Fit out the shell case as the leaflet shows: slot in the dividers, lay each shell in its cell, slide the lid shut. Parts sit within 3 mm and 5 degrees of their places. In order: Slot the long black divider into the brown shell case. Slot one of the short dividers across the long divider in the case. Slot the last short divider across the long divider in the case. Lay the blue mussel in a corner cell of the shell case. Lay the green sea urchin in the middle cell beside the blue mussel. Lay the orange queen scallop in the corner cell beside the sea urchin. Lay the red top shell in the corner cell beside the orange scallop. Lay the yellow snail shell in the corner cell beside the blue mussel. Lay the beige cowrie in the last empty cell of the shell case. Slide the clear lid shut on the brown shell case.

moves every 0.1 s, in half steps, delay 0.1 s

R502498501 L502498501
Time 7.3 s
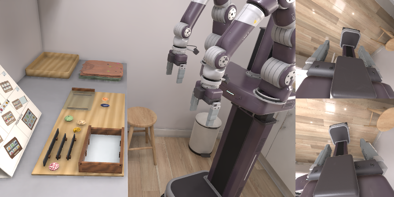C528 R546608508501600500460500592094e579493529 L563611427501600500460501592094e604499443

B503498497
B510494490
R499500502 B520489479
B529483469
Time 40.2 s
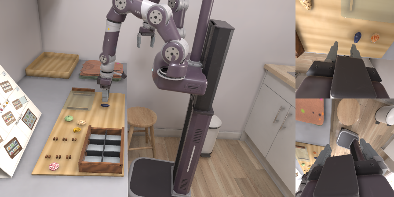C528 R509608633500600499588500547094e533493601 L460653518499600498501502600042e479528511

L492504546
hold
hold
L502498499
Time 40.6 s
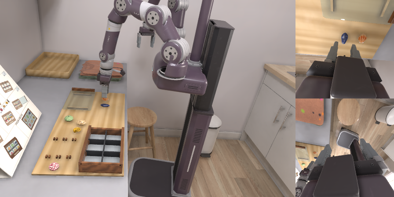C528 R509608633500600499588500547094e533493601 L457654529499600499502501600042e480530518

L502502499
L499528498
L497554497
L497566497
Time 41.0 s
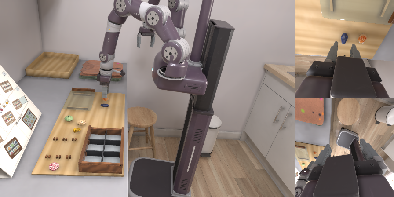C528 R509608633500600499588500547094e533493601 L457656528499600500502500600042e479532518

L499562498500498500500
L501548498
L502534499
L503516497
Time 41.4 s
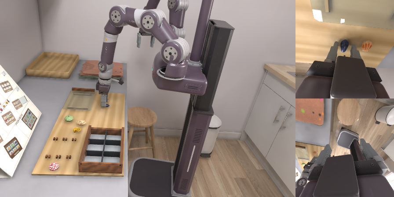C528 R509608633500600499588500547094e533493601 L456669528500600499501501600042e475544520

L501504498
hold
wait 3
L501498496
hold
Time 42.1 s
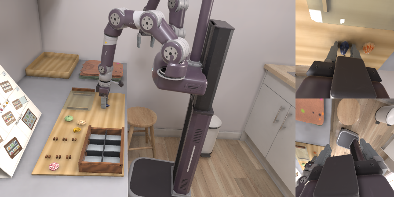C528 R509608633500600499588500547094e533493601 L457671528499600500501500600042e474546520

hold
L502500499
hold
L502498499500500500483
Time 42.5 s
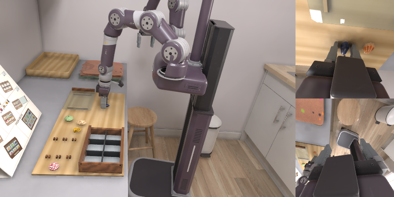C528 R509608633500600499588500547094e533493601 L457671528499600500501500600042e474546520

hold
hold
hold
L501494498
L501472498
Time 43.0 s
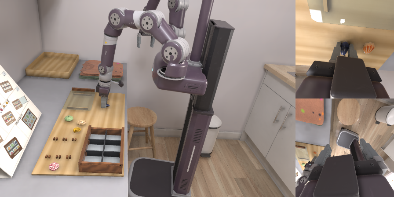C528 R509608633500600499588500547094e533493601 L457671528500600500501500600027e474546520

L503446497
L504432493502504501500
L503434482501510498500
L504446447501528498500
